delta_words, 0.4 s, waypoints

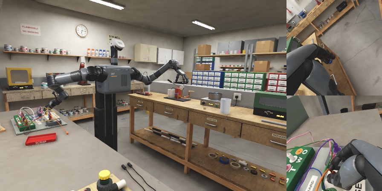R -933 422 1534, -45 67 -59, -67 18 72, 0, tips 17 33 123, 24 54 123, 6 43 69, -13 40 60. L 397 145 1728, 0 100 0, -68 0 73, 96, tips 17 13 122, 29 -106 123, 6 -107 125, -18 -107 121. Base. Camera 503, 0 17 99, 100 -2 0

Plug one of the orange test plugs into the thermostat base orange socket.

R left 1 down 1 away 1 tipaway 0 open 11t500493500i501510502m500501506r500500506 L left 1 away 1
